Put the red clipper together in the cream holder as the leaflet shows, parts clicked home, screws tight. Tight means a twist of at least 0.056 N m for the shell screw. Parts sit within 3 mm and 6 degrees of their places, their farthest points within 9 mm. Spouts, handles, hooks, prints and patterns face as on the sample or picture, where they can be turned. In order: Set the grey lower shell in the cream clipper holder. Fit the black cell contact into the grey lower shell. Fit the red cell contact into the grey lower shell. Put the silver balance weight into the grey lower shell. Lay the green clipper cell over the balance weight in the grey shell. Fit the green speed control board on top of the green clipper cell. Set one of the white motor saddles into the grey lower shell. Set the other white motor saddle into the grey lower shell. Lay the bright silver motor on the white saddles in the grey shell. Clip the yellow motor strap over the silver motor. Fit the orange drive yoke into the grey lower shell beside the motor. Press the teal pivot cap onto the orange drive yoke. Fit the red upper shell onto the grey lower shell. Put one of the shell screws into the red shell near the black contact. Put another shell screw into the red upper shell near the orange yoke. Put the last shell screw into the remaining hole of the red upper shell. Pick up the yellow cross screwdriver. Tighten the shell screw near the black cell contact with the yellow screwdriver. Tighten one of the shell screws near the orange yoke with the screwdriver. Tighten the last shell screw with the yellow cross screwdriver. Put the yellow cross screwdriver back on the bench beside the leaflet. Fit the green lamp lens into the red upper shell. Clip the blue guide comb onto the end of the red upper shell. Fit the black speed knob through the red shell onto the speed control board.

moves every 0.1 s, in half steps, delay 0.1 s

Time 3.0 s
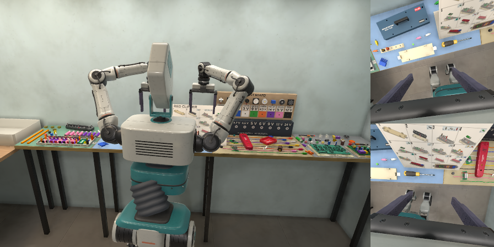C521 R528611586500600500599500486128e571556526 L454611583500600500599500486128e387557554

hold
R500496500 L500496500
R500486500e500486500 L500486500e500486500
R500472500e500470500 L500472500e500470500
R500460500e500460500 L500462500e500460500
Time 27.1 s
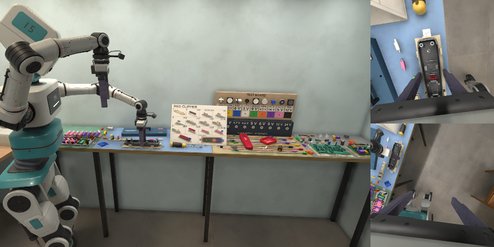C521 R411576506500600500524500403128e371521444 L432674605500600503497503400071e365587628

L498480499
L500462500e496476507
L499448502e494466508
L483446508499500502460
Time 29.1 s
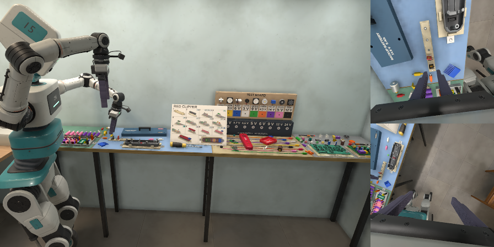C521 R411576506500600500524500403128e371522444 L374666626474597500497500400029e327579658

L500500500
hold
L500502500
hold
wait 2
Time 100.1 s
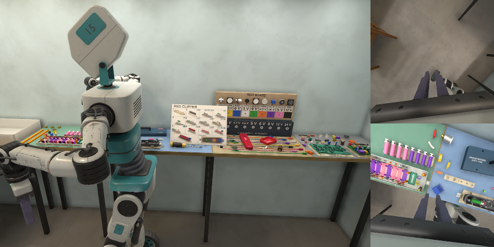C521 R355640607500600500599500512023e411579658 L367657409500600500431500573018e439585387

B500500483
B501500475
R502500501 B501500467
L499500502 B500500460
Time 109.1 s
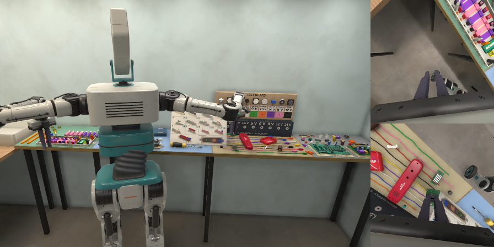C521 R582657613497599511414503449012e560593537 L306657548500600500551500586018e303585473

R390500460496480499500e486510452
R380502489496482499500e496500485
R376502506494482501500e504496512
R376500513496482502500e508494524
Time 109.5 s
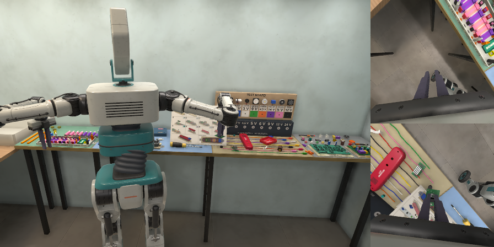C521 R562656605498600508421504439012e557595525 L306657548500600500551500586018e303585473

R375500515497482501500e511492538
R375500515497482501500e513488552
R375498515497484501500e514484565
R375498515497484501500e512480583
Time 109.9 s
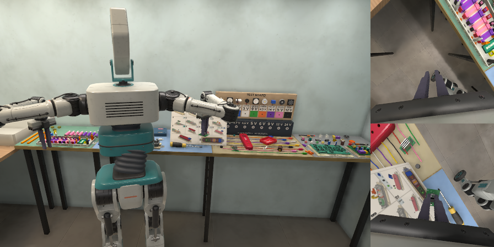C521 R532656609499600505431503428012e560593533 L306657548500600500551500586018e303585473

R377500514497482501500e508476597
R379500513497482501500
R377498514497484501500
R377498514497484501500
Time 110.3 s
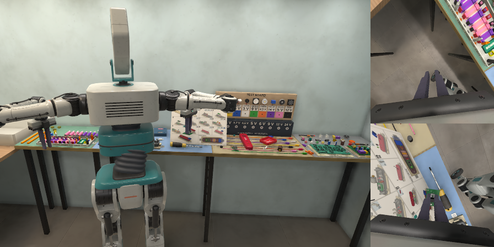C521 R505656612499600504441503419012e561587555 L306657548500600500551500586018e303585473

R380498514497482501500
R380498511497482501500
R378498503497484501500e418460630
R379500491497482501500
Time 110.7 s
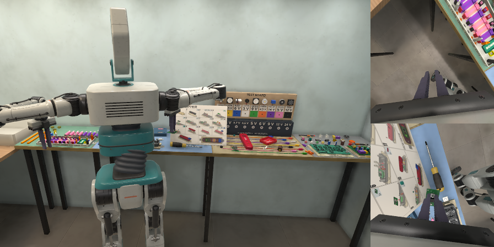C521 R482655615500600502451502413012e551578586 L306657548500600500551500586018e303585473

R379502484499476504500
R376506480501472510500
R376506480502470511500e403490570
R376506480504468512500e402492560
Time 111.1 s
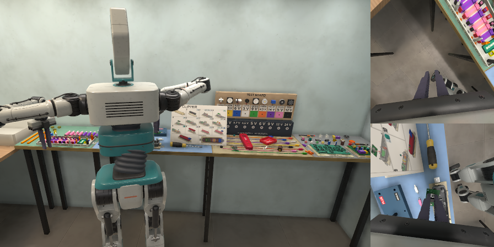C521 R451656611497600501469500405012e530573609 L306657548500600500551500586018e303585473

R379506479502468511500e399502550
R386508479502470511500e404508539
R411514486501476510500e426512525
R441522492500484507500
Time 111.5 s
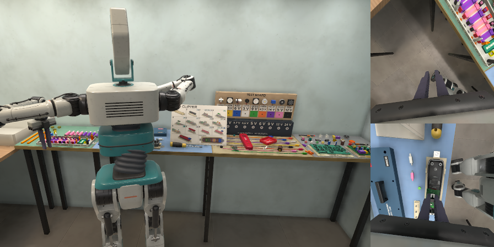C521 R426658606490599501492501400012e507573621 L306657548500600500551500586018e303585473

R471526497
R490526501502498501500
R499518502
hold
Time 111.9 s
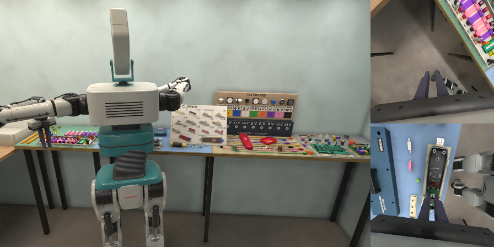C521 R421662605488599501497501400012e499576623 L306657548500600500551500586018e303585473

hold
R500500500
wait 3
R498508499
R498514499
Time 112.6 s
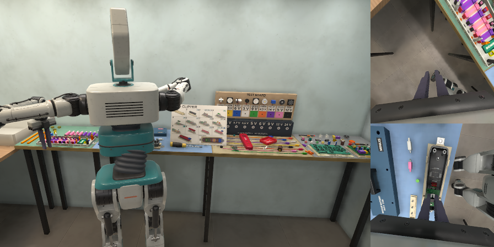C521 R420663605488599501497501400012e499577623 L306657548500600500551500586018e303585473

R500518500
R500518500
R500518500
R500518500
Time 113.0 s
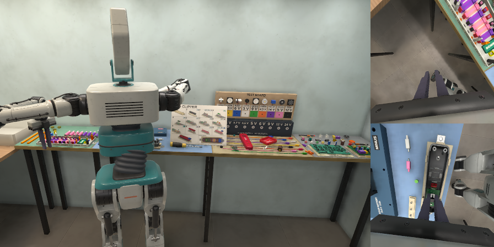C521 R420667605488599501497501400012e498579623 L306657548500600500551500586018e303585473

hold
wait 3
R500512500
R500506500
R500502500
